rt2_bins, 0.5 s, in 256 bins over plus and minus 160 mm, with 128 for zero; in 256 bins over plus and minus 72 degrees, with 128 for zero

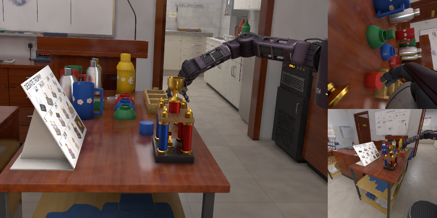R 524 -489 881, -34 -47 -81, 81 -59 0, 72, tips 12 -3 105, 20 82 106, 6 82 105, -9 34 55, -18 33 50. Base. Camera 772 1209 1245, -10 -97 -23, -99 10 5

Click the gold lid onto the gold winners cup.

0 128 128 105 128 128 128 27 128 128 128 128 128 128 128 128 128 128 128 128 128 128 128 128 128 128
